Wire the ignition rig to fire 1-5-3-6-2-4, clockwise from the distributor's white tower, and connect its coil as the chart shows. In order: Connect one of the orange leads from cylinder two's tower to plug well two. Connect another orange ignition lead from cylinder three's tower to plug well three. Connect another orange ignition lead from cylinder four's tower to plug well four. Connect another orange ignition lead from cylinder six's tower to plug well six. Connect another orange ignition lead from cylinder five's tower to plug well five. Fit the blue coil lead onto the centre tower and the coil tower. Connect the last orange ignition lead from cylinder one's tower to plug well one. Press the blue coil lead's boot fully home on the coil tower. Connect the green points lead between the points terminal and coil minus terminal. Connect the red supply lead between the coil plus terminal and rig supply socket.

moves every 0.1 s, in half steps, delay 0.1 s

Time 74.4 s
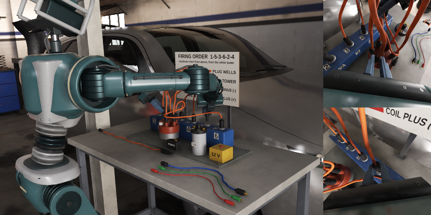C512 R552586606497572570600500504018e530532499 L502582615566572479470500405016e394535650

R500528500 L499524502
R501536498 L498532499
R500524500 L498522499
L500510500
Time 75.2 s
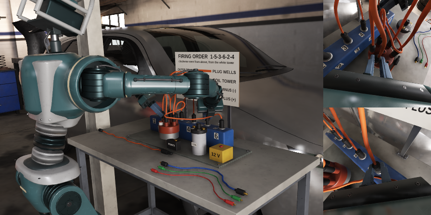C512 R552592606497571570600500504018e530535499 L501587615567571479470500405016e394538650

R498530499e499508507 L500520500
R498540499 L500526500
R498540499 L500530500
R498540499 L500530500
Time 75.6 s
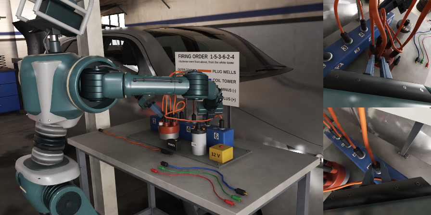C512 R552595606498570571600499504018e530537500 L501588615568570480470501405016e394539650

R498532499 L500522500
R498512499 L500510500
R498498499 L500498500
R498496499 L500496500
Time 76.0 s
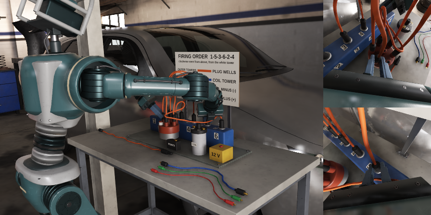C512 R553597606497571570600500504018e530537500 L501589615567571479470500405016e394539650

hold
hold
hold
R498496499499500502510 L500496500501500498510
R498496499500500500509 L500496500501500498508
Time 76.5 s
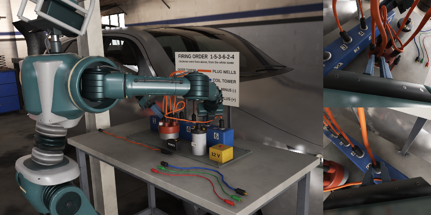C512 R553596606497572570600500504019e530537500 L501588615567572479470500405019e394539650

R498496499 L497498500
hold
R502494491 L493494502
R503480479 L479478506
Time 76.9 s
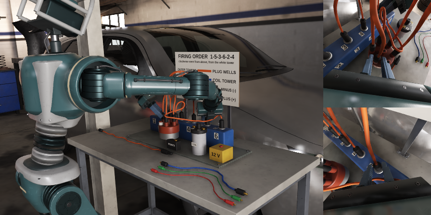C512 R552595606497571570600500504027e530536499 L501587615567572480470501405024e393538650

R503456463 L457464513
R503432450e503460444 L431456519500500503500e427470514
R500426429491498498504e501448435 L420466513506506511508e437466509
R487442405477494496500e497444434 L426496494522514524500e474466506
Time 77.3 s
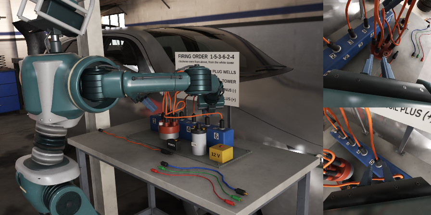C512 R552583595497573568600499505027e530528488 L487579619564574480469502405029e381533653

R476468390462492491500 L439522479531520535500
R468490380452490488500 L451532474534522540500
R460508384448488487500 L458536472536522541500
R458522393445488487500 L460536470536522541500
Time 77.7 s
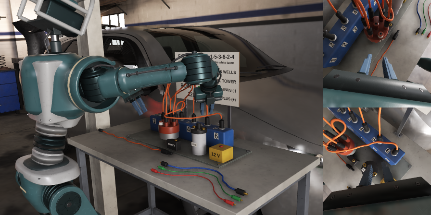C512 R545579570500591542599494513028e528519475 L476585613539592493452514413032e388527652

R455532406444488486500e496470502 L460536470536522541500e578470480
R452540424444488486500 L460534473535522538500
R448544434444488486500 L460532473535522538500
R447548439444488486500 L460530473536522541500
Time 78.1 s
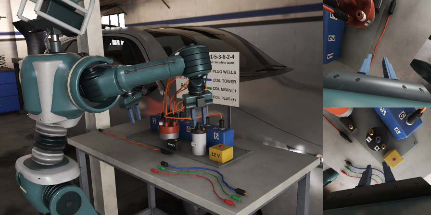C512 R535587552508600502597491525031e528514479 L467593607511598515434518427032e406521646

R447548441446488486500 L461528475536522541500
R446548440446488486500e502492578 L463528473536522541500
R447546441445488487500e501508585 L463526473534522540500
R449544443445488487500e501532585 L463526473535522538500
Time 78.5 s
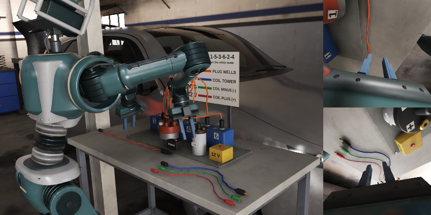C512 R524597539520591464593494536031e529513495 L459599601486590541418513444032e425522635

R454550450449490488500e497544587 L467534477534520537500
R465560461457490489500e491552587 L477544483529518533500
R478560476468492491500 L485548493522516527500
R489550488481496494500 L491546498516510519500
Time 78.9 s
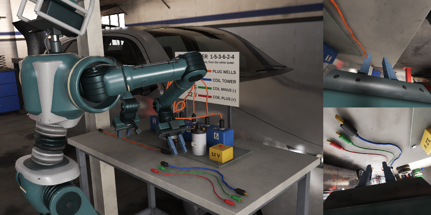C512 R516609531531573439590499544031e527524512 L453608597473573562409502458032e439529621

R495532496491498498500 L497532500509506511500
R500512500497500500500 L500514500
R500502500
hold
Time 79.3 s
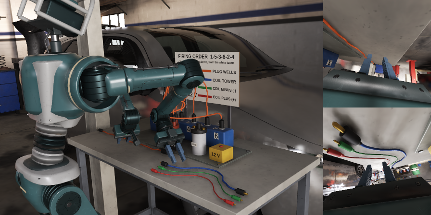C512 R516614530532569436589500545031e526528515 L453612597471569566408499461032e441533617

R500500500500500500500
B500499500
B500496500
B500491500
B500487500
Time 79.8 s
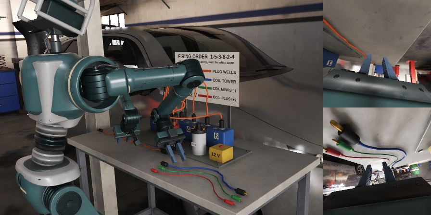C512 R517613529532569436589500545031e528528514 L454612596471569566408499460032e442533616

B501483500
B501479501
B501475501
B501471500
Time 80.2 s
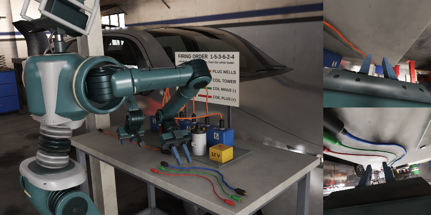C512 R523613523533569436589500545031e534528508 L460612590471569566408499460032e448533610

B501469500
B501467501
B501465501
B501464500
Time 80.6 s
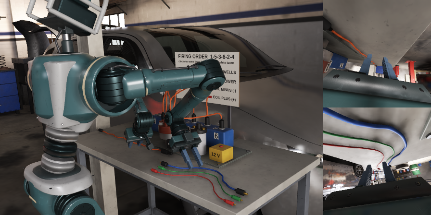C512 R533613512533569436589500545031e544528498 L470612579471569566408499460032e458533599

B501463500
B502462501
B502463501
B501464500
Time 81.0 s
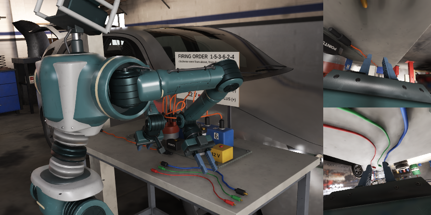C512 R545614501533569436589500545031e556528486 L481612568471569566408499460032e470533588

B501466500
B501467501
B501470501
L500500500 B501473500
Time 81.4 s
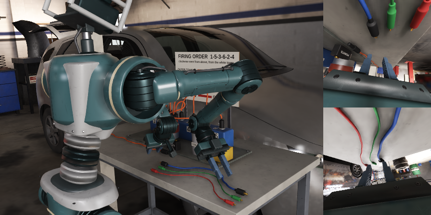C512 R555614491533569436589500545031e566528476 L491612557471569566408499460032e479533578

B501476500
B501479500
B500484500
B500488500
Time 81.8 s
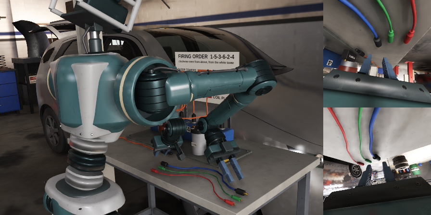C512 R561614484533569436589500545031e572528469 L498612551471569566408499460032e486533571

B500493501
hold
hold
hold
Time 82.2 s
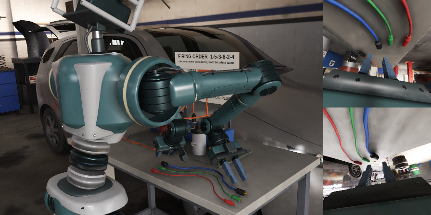C512 R562614483533569436589500546031e573528468 L499612550471569566408499460032e487533570

hold
hold
R501516493500498500500 L510516495
R502532486500496500500 L515534492501498498500
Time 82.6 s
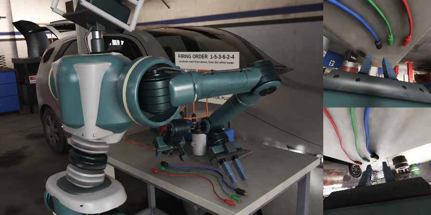C512 R562615482533569436589500546031e573528468 L500614549471569566409499460032e488534569

R501536487500496500500 L512538492
R500532494 L505536497
R500526500 L501528498
R500518500 L500518500
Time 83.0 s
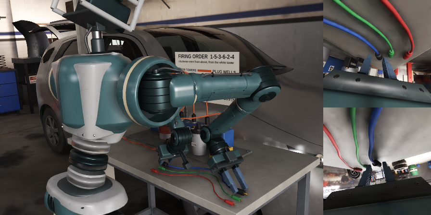C512 R563622481534569437588500548031e573533469 L501621548470569566409500459032e489540566

L500510500
hold
R500504500
R500504500502500501469 L500502500497500500469
hold
